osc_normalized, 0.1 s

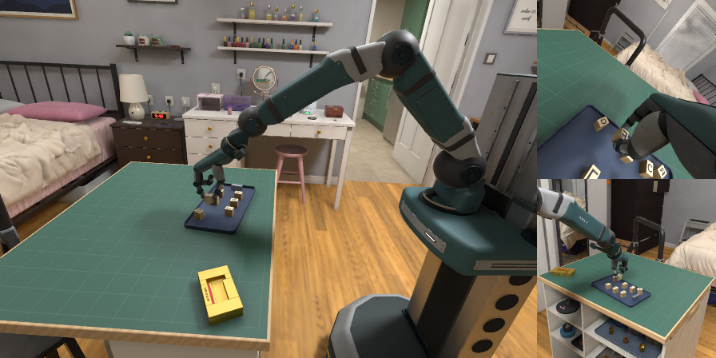R 715 -40 57, 2 9 -100, 98 -20 0, 8, tips 15 31 124, 15 63 125, 6 44 69. Camera 593 644 428, -5 -91 -42, -100 4 4

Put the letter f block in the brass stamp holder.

[-0.036, 0.142, 0.015, -0.002, -0.002, 0.059, 1.00, 0.000, 0.000, 0.000, 0.000, 0.000, 0.000, 0.000, 0.000, -0.008]
